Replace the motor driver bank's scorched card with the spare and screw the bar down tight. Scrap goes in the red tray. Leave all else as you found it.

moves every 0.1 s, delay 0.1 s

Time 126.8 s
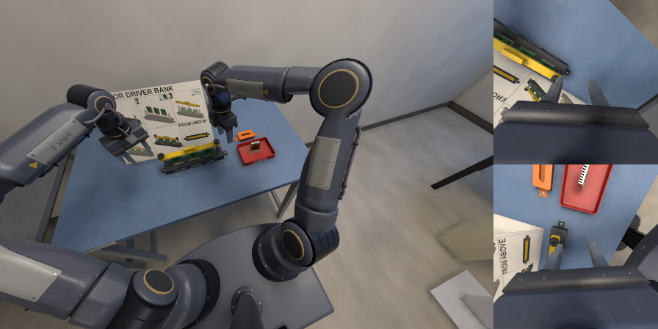C556 R479621363500600500563500422050e544545321 L407620337500600501433500426050e379567264

hold
hold
hold
hold
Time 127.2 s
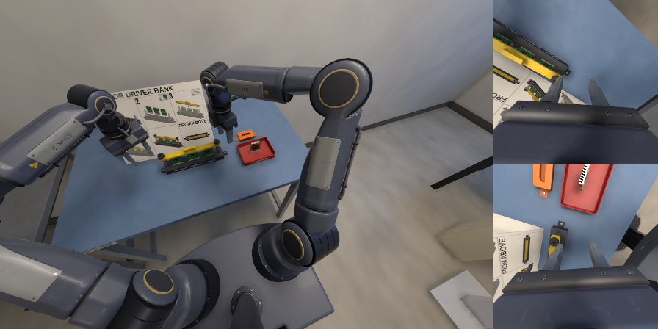C556 R479621363500600500563500422050e543545321 L407621337500600500433500426050e379567264

hold
hold
hold
hold
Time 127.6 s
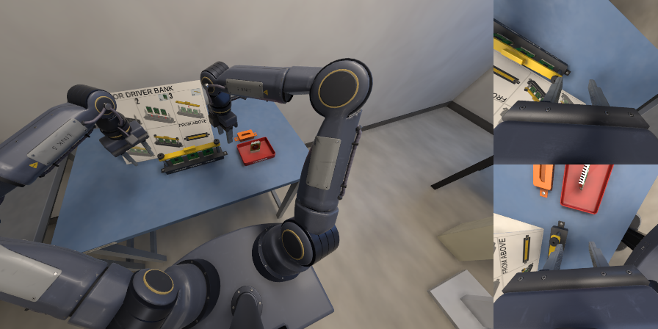C556 R479621363500600500563500422050e543545321 L407621337500600500433500426050e379567264

done
